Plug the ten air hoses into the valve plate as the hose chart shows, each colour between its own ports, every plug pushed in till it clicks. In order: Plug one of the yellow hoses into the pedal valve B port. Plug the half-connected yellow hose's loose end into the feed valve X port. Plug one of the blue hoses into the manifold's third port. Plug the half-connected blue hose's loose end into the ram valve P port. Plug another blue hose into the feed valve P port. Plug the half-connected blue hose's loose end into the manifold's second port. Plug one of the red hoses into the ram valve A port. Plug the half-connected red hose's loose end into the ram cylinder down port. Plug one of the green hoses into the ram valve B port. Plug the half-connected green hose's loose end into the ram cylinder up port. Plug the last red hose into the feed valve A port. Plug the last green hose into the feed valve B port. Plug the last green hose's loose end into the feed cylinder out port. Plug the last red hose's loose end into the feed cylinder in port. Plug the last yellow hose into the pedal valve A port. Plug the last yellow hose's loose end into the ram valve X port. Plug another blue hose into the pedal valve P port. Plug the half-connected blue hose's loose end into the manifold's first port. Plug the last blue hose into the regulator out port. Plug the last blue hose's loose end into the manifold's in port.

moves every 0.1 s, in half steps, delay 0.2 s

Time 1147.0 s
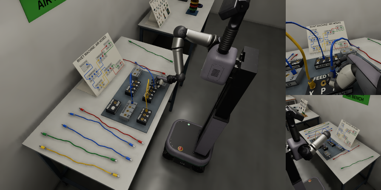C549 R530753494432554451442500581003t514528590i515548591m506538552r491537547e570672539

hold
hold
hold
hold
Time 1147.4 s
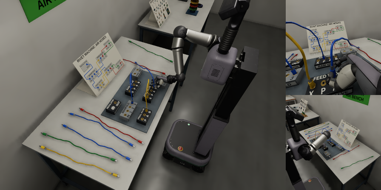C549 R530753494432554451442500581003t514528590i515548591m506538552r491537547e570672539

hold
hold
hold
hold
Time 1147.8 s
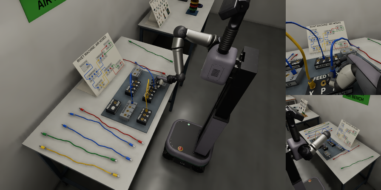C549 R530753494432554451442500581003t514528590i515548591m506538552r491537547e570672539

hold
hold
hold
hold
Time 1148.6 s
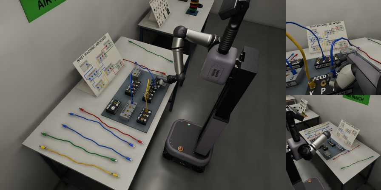C549 R530753494432554451442500581003t514528590i515548591m506538552r491537547e570672539

R482512480505500503500e494532503
R473518471508500502500e491542495
R471520467508500502500t502512495e492542491
R471520467508500502500e493548492
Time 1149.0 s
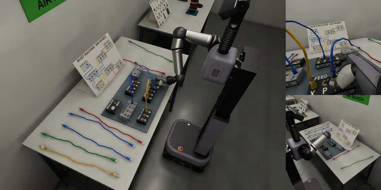C549 R527755492431555452442498581003t514528590i515548591m506538552r491537547e569676539

R475518472e496548502
R483512481e498536503
R492504491502500501500e500520504
Rt500513494
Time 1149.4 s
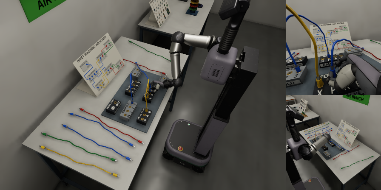C549 R523758487431556454442494581003t515528590i515548591m506538552r491537547e568684539

Rt500511495
hold
hold
hold
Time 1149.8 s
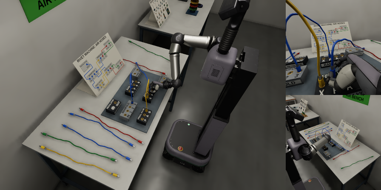C549 R522758487430556455442494581003t515528590i515548591m506538552r491537547e568685539

hold
hold
hold
hold
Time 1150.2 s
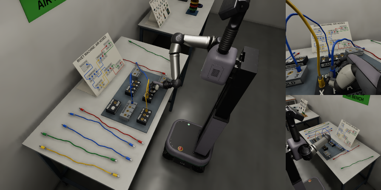C549 R522758487430556455442494581003t515528590i515548591m506538552r491537547e568685539

hold
hold
hold
hold
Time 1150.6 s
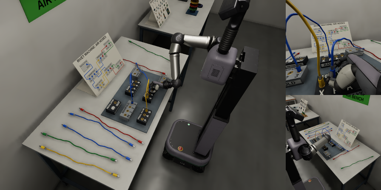C549 R522758487430556455442494581003t515528590i515548591m506538552r491537547e568685539

hold
hold
hold
hold
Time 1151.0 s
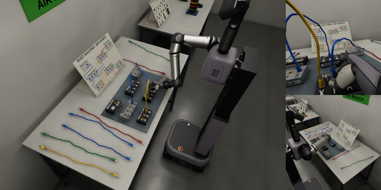C549 R522758487430556455442494581003t515528590i515548591m506538552r491537547e568685539

hold
hold
hold
hold
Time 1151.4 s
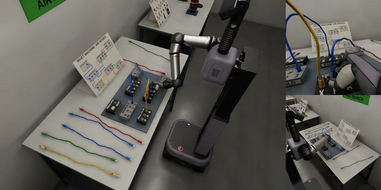C549 R522758487430556455442494581003t515528590i515548591m506538552r491537547e568685539

hold
hold
hold
hold
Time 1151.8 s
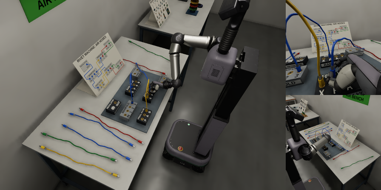C549 R522758487430556455442494581003t515528590i515548591m506538552r491537547e568685539

R499504502502500501500
R499506502503500502500
R499510502
R500510500
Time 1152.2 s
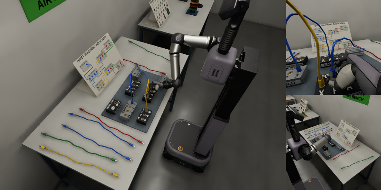C549 R522759487430556455442493581003t515528590i515548591m506538552r491537547e568685539

R500508500
R500506500
R501504498
R504504498
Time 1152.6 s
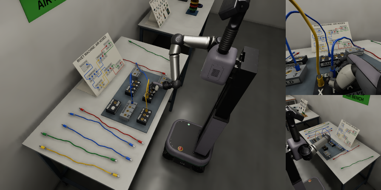C549 R522760487430556455442492581003t515528590i515548591m506538552r491537547e568686538

R502504497
R502506497
Re501516505
Rt500514493i503485490
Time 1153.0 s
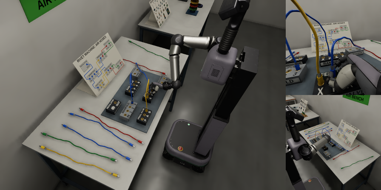C549 R522761487430556455442492581003t515528590i515548591m506538552r491537547e568687538

Rt501517491i504483488
Rt501519489i504481485
Rt502522487i505479483
Rt503524484i506477480
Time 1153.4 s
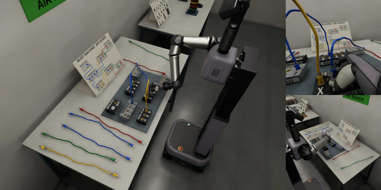C549 R522761487430556455442492581002t515528590i516548591m506538552r491537547e568689539

R501500498t503525483i506477479
R501496498
R505494496
R508494493
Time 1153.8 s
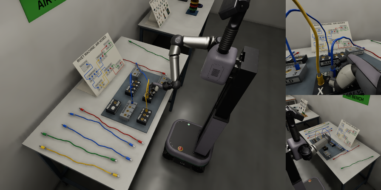C549 R522761487430556455442492581002t515529590i515548591m506538552r491537547e568688539

R509496492t502522486i506478481
Rt502524483i506476478
R506502494t503524483
R501502498
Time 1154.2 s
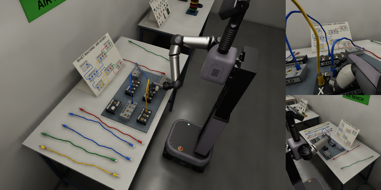C549 R523760486430556455442492581002t515529590i516548592m506538552r491537547e568688538

R497504501
R496504502
R496504502
hold
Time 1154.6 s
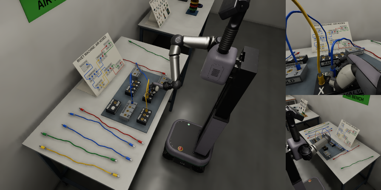C549 R522761486430556455442492581001t515529590i516548592m506538552r491537547e568688539

hold
R504500498
R507500495t501520487i505478481
R510502494t501516491i504481485m500500499r500500499
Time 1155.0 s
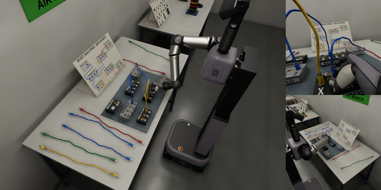C549 R522761487430556455442492581001t515529590i516548592m506538552r491537547e568688539

R508502493t500512494i503484489
R508504493t501515492i504482486
R505504496t502518490i504480484m500500501
R500504500t503521487i505478481r500500501
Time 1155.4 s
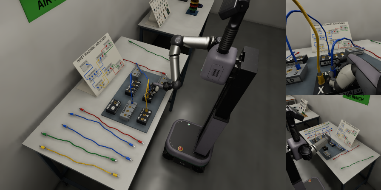C549 R523761486430555455442492581002t514529590i516548592m506538551r491537546e568689538

R497504501t504523485i506477479
R494504503t504524484i506476477
hold
hold
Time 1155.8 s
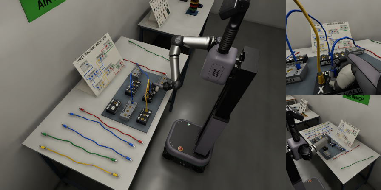C549 R522762486430556455442492581002t514529589i516548592m506538552r491537547e568689538

R500504500
R503506499
hold
hold
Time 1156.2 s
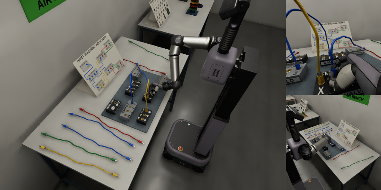C549 R522762486430555455442492581002t515529589i516548592m506538552r491537547e568689538

hold
R504510500505500487500
R504514500510500478500
R504510500509500480500
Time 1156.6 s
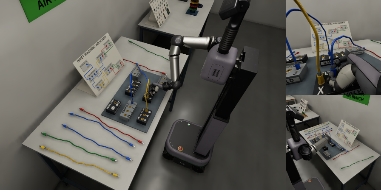C549 R522763487431558456442493581002t515529589i516548592m506538552r491537547e568689538

R504508500505500487500
hold
hold
hold
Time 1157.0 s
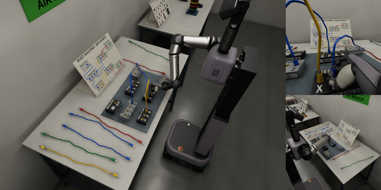C549 R522763487435564458442494581002t516529589i516548592m506538552r491537547e568687539

hold
R507516500501486498500
R507524500501470498500
R507524500499456497500
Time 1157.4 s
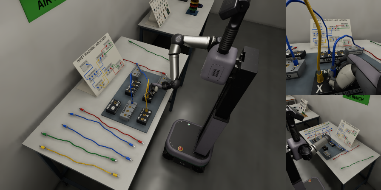C549 R522763487436564457441494580002t516529589i516548592m506538552r491537547e568687539

R507522500500450496500t502524484i506476480
R504518500500450496500
R504518500500456496500
R505516499499482497500
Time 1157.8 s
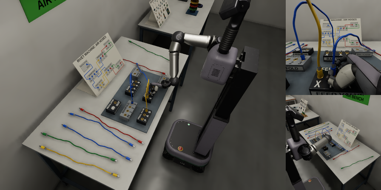C549 R523764486448564443422493563000t519531588i515549592m506538552r491537547e569683544

R505516499499512497500
R506518497499534497500
R508518498500542496500
R508518498500532496500
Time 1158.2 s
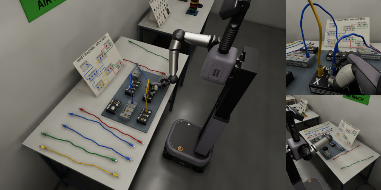C549 R523764486447563444423493564000t519531588i515550592m506538552r491537547e569683544

hold
hold
hold
hold
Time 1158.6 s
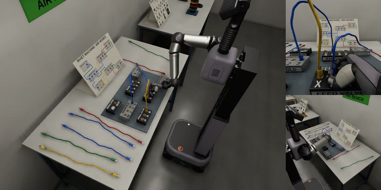C549 R523764486441564450431493572000t520531588i515550592m506538552r491537547e568685541

hold
R505520499498516496500
R508522498498526496500
R508524498498514496500
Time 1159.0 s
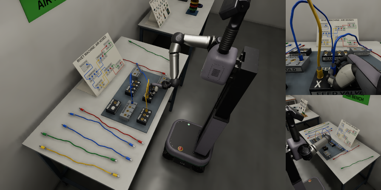C549 R523764486441564451432493573000t520531588i515550592m506538552r491537547e568686541

R506522497500488496500
R505522499500464496500
R504520500500454496500t498520487i506474478
R503520499499450495500
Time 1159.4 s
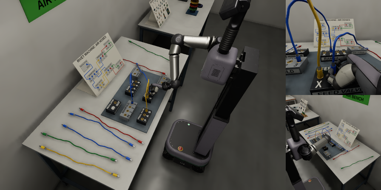C549 R523765486442563449429493570000t521533587i515551592m506538552r491537547e568686540

R503520499499456495500
R503520499499482495500
R505520499500508496500
R505520499500518496500
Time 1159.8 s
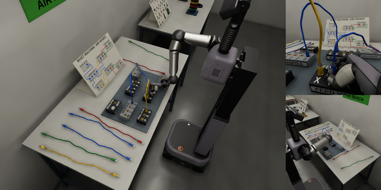C549 R523765486453564439417493556000t521533587i515551592m506538552r491537547e569682545

hold
R505520499499506495500
hold
hold
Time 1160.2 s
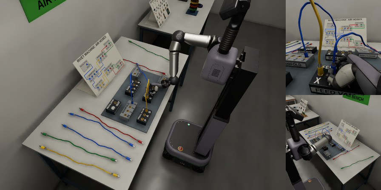C549 R523765486449564442421492561000t521533587i516551592m506538552r491537547e569683543

hold
R503510499499500497500t498511494i502484491
R503502499500500500500t500499500i500499500
R500498500i500501500
R502496501t499498500i499502500
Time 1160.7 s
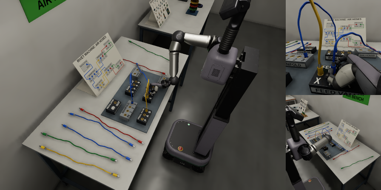C549 R523765486449564443422493562000t522532587i517551592m506538552r491537547e569683543

R509494512t499497500i499503499
R521492524501500503500t498492502i499507499m500499502r500499502
R533490524509500512500t495489504i498507499m500498506r501498505
R539488516516500521500t495493503i499504500m500498506r501498505
